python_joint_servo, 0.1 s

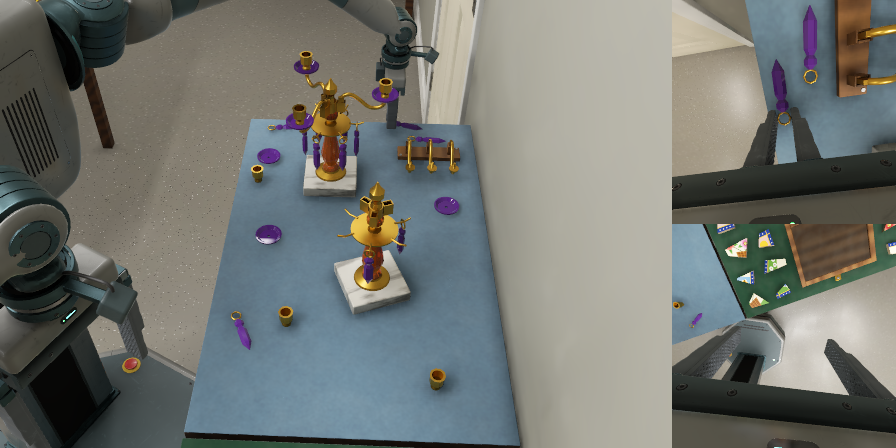R joints 109 47 -87 122 -70 97 -103, 479 -210 1179, 0 0 -100, 0 -100 0, 128. L joints 68 83 -121 51 127 -50 -18, 313 876 776, 0 0 -100, 46 -89 0, 21. Torso joints 767. Base. Camera 893 -414 1821, -35 61 -71, 87 50 0
right.servo_j([1.906, 0.816, -1.524, 2.131, -1.220, 1.691, -1.799])
right.gripper.move(0.128)
left.servo_j([1.193, 1.452, -2.103, 0.885, 2.219, -0.876, -0.318])
left.gripper.move(0.021)
torso.move(0.767)
base.move(0.000, 0.000, 0.000)

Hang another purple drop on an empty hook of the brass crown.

right.servo_j([1.906, 0.818, -1.524, 2.133, -1.220, 1.691, -1.799])
left.servo_j([1.358, 1.569, -2.010, 1.015, 1.964, -1.029, -0.163])
left.gripper.move(0.020)
